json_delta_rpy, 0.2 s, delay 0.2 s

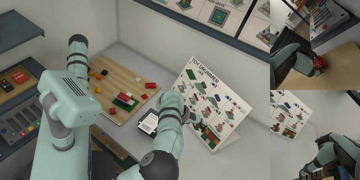R 461 86 326, 0 0 -100, 100 0 0, 81, tips 13 -10 103, 18 89 104, 3 90 105. L -62 648 27, 0 0 -100, 44 90 0, 26, tips 13 -19 104, 18 -58 105, 4 -58 105. Base. Camera 194 -455 1140, 7 68 -73, 100 -9 1

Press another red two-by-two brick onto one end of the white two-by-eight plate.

{"left": {"position": {"x": 33.1, "y": -15.0, "z": 12.1}, "rotation": {"roll": 0.1, "pitch": 0.0, "yaw": -1.8}, "grip": 0.14, "index": {"index_x": 0.6, "index_y": 1.7, "index_z": -0.1}}}
